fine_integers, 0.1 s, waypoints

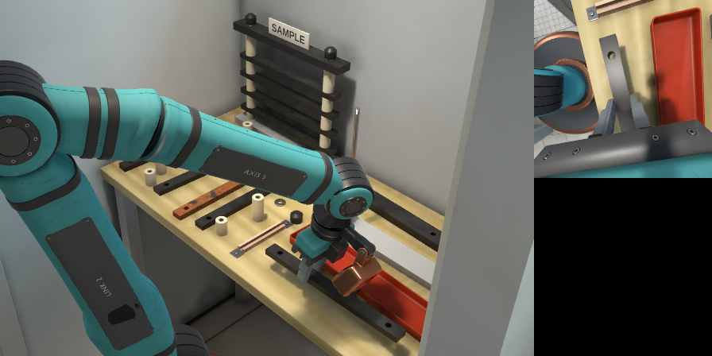R 343 -64 52, -6 25 -97, 100 0 -6, 26. Camera -393 -704 945, 57 59 -57, 72 -69 0
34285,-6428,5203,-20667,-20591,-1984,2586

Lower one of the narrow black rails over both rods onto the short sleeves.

38527,-6353,15203,-20661,-20605,-1995,0
